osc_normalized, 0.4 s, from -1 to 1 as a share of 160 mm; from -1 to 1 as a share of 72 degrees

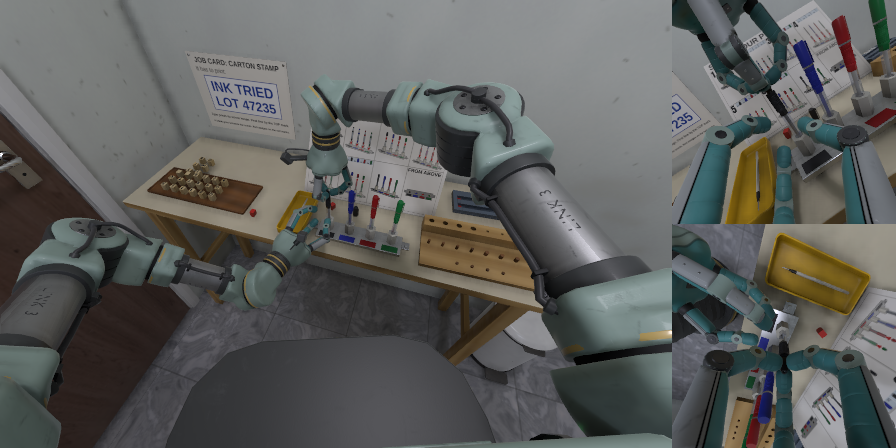R 611 -7 134, 1 0 -100, 87 -49 0, 7, tips 0 -11 132, 11 6 132, -10 6 132. L 575 22 83, 82 -57 0, -57 -82 0, 36, tips 0 26 147, 22 -13 147, -22 -13 147. Base. Camera 106 -3 594, 66 -3 -75, -5 -100 0

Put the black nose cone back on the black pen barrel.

[0.000, 0.000, 0.000, 0.000, 0.000, 0.000, 0.88, 0.000, -0.069, 0.040, 0.082, 0.049, 0.057, -0.083, 0.053, 0.063, 0.000, 0.000, 0.000, 0.000, 0.000, 0.000, 0.50, 0.000, 0.000, 0.000, 0.000, 0.000, 0.000, 0.000, 0.000, 0.000, 0.000, 0.000, 0.000]
